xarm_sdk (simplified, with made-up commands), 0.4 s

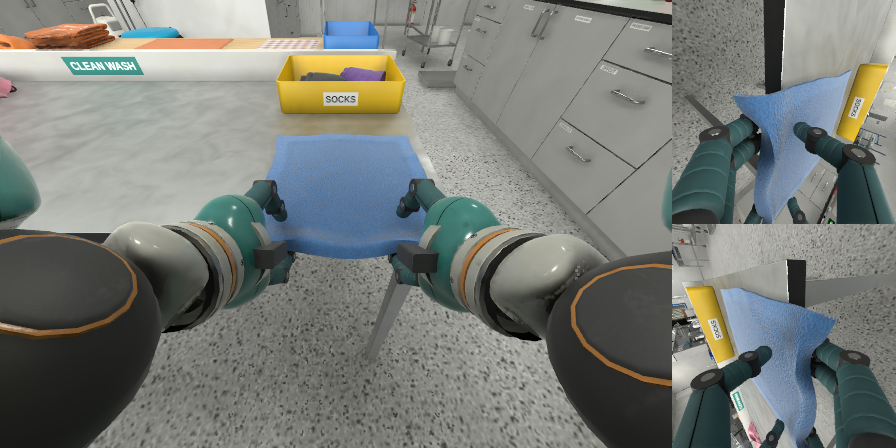R 382 -86 812, 78 10 -62, -62 1 -78, 22, tips 0 -22 143, 12 18 145, -12 17 144. L 382 71 809, 76 -11 -64, 65 1 76, 17, tips 0 19 142, 12 -16 145, -12 -15 144. Base. Head 0 48. Camera 187 0 1036, 67 0 -74, 0 -100 0
right.set_servo_cartesian([381.7, -86.0, 811.6, -128.5, 3.8, -85.7])
right.set_gripper_position(149)
right.move_thumb(0.0, -21.8, 143.3)
right.move_index(11.5, 17.6, 145.1)
right.move_middle(-11.5, 17.2, 144.5)
left.set_servo_cartesian([381.7, 71.2, 809.1, 130.3, 4.2, 85.6])
left.set_gripper_position(116)
left.move_thumb(0.0, 19.0, 142.5)
left.move_index(11.5, -16.0, 144.6)
left.move_middle(-11.5, -14.5, 143.9)
base.move(0.0, 0.0, 0.0)
head.move(0.0, 47.9)

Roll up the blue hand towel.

right.set_servo_cartesian([373.4, -85.9, 821.3, -128.5, 3.8, -85.7])
right.set_gripper_position(200)
right.move_thumb(0.0, -23.8, 145.3)
right.move_index(11.5, 22.6, 146.1)
right.move_middle(-11.5, 23.2, 146.5)
left.set_servo_cartesian([374.2, 70.8, 817.7, 130.3, 4.2, 85.6])
left.set_gripper_position(201)
left.move_thumb(0.0, 23.7, 145.7)
left.move_index(11.5, -23.3, 146.5)
left.move_middle(-11.5, -23.1, 146.2)
head.move(-0.1, 47.9)
